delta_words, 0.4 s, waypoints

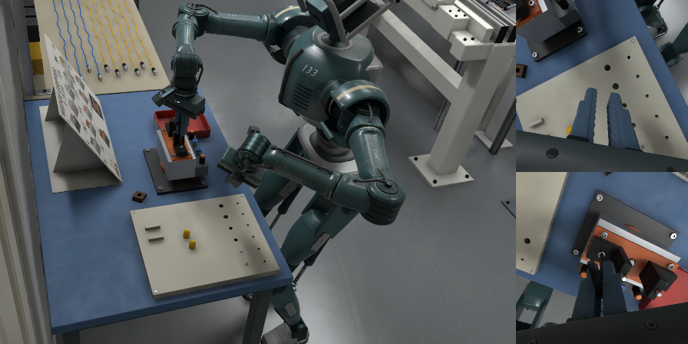R -79 981 1290, 0 100 0, -86 0 52, 5. L 70 999 1123, -16 88 45, 91 31 -27, 14. Base. Camera 1155, 9 65 76, 99 -13 0

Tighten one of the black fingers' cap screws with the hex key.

R right 1 down 7 cw 29 close 5 L tipaway 0 B500500500
